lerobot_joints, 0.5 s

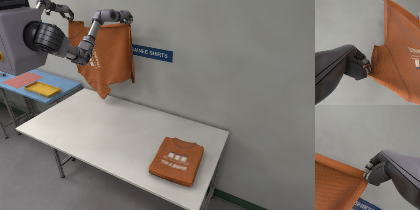R joints 50 -21 81 -23 -55 4, 761 -119 1543, 64 0 -77, 77 0 64, 0, tips 16 45 122, 22 60 125, 5 59 125, -11 54 121, -30 55 109. L joints 65 25 60 54 -78 -63, 752 408 1510, 52 0 -85, -56 75 -35, 0, tips 16 -49 120, 21 -58 126, 5 -59 126, -11 -52 121, -29 -53 109. Torso joints 800. Base. Camera -598 -1054 1900, 76 38 -53, 46 -89 2
{"right_j1.pos": 50.1, "right_j2.pos": -21.0, "right_j3.pos": 80.6, "right_j4.pos": -23.4, "right_j5.pos": -54.5, "right_j6.pos": 4.3, "right_grip.pos": 0, "right_thumb_x.pos": 15.7, "right_thumb_y.pos": 45.0, "right_thumb_z.pos": 121.6, "right_index_x.pos": 21.6, "right_index_y.pos": 59.9, "right_index_z.pos": 125.2, "right_middle_x.pos": 5.0, "right_middle_y.pos": 59.0, "right_middle_z.pos": 125.3, "right_ring_x.pos": -11.3, "right_ring_y.pos": 53.5, "right_ring_z.pos": 121.5, "right_little_x.pos": -29.7, "right_little_y.pos": 54.6, "right_little_z.pos": 109.1, "left_j1.pos": 65.0, "left_j2.pos": 25.1, "left_j3.pos": 60.2, "left_j4.pos": 53.6, "left_j5.pos": -77.9, "left_j6.pos": -62.8, "left_grip.pos": 0, "left_thumb_x.pos": 15.8, "left_thumb_y.pos": -48.9, "left_thumb_z.pos": 120.1, "left_index_x.pos": 21.4, "left_index_y.pos": -58.0, "left_index_z.pos": 125.6, "left_middle_x.pos": 5.0, "left_middle_y.pos": -58.5, "left_middle_z.pos": 125.9, "left_ring_x.pos": -11.2, "left_ring_y.pos": -52.0, "left_ring_z.pos": 121.5, "left_little_x.pos": -29.3, "left_little_y.pos": -53.0, "left_little_z.pos": 109.2, "t1.pos": 800.3, "forward.pos": 0.0, "left.pos": 0.0, "turn_left.pos": 0.0}

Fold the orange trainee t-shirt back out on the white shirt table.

{"right_j1.pos": 50.1, "right_j2.pos": -20.9, "right_j3.pos": 80.6, "right_j4.pos": -23.3, "right_j5.pos": -54.5, "right_j6.pos": 4.2, "right_grip.pos": 0, "right_thumb_x.pos": 18.8, "right_thumb_y.pos": 66.2, "right_thumb_z.pos": 110.7, "right_index_x.pos": 20.5, "right_index_y.pos": 43.3, "right_index_z.pos": 118.6, "right_middle_x.pos": 5.0, "right_middle_y.pos": 50.5, "right_middle_z.pos": 121.4, "right_ring_x.pos": -11.4, "right_ring_y.pos": 53.5, "right_ring_z.pos": 121.5, "right_little_x.pos": -29.8, "right_little_y.pos": 54.5, "right_little_z.pos": 109.1, "left_j1.pos": 65.0, "left_j2.pos": 25.1, "left_j3.pos": 60.2, "left_j4.pos": 53.5, "left_j5.pos": -77.9, "left_j6.pos": -62.8, "left_grip.pos": 0, "left_thumb_x.pos": 19.0, "left_thumb_y.pos": -66.3, "left_thumb_z.pos": 110.6, "left_index_x.pos": 19.5, "left_index_y.pos": -40.0, "left_index_z.pos": 117.8, "left_middle_x.pos": 5.0, "left_middle_y.pos": -49.7, "left_middle_z.pos": 121.7, "left_ring_x.pos": -11.3, "left_ring_y.pos": -52.3, "left_ring_z.pos": 121.4, "left_little_x.pos": -29.6, "left_little_y.pos": -53.4, "left_little_z.pos": 109.2, "t1.pos": 800.4, "forward.pos": 0.1, "left.pos": 0.0, "turn_left.pos": 0.0}
